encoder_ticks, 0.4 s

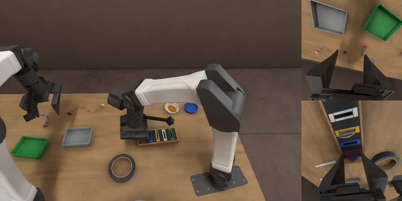R joints 50 15 104 54 86 -36, 278 -62 45, 2 13 -99, -100 7 -1, 50. L joints 1 19 81 74 90 -3, 398 296 127, 11 -1 -99, 7 100 0, 75. Camera -82 -16 645, 66 -14 -74, -21 -98 0
2618,2217,3236,2667,3030,1644,50,2059,2259,2969,2894,3068,2013,75

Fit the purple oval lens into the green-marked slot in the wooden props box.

2616,2217,3252,2646,3030,1642,50,2059,2259,2969,2894,3068,2013,75
